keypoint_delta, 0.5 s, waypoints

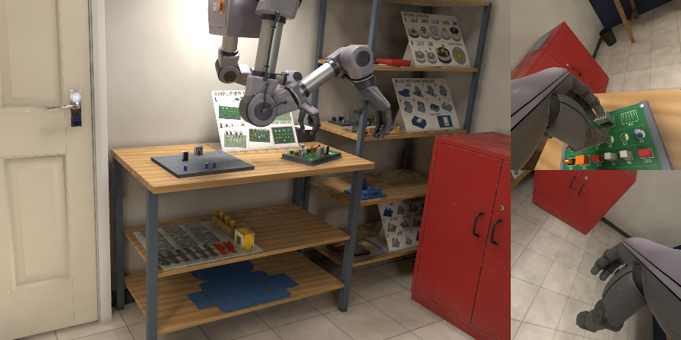R 351 281 1493, -18 98 -12, 93 21 31, 60, tips 15 9 125, 24 84 126, 5 84 125, -14 85 122, -36 84 110. L 258 429 2193, 3 100 -3, -92 4 38, 20, tips 15 -30 124, 22 -64 125, 5 -64 126, -11 -40 66, -27 -37 60. Base. Camera 564, 2 27 96, 100 -6 0

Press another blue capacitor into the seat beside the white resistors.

R500500501497499499505500502t500500500i500500500m500499500r500501500l500500500 L501500500499499501499499501t500500500i500500500r500500500l500500500 B551426610
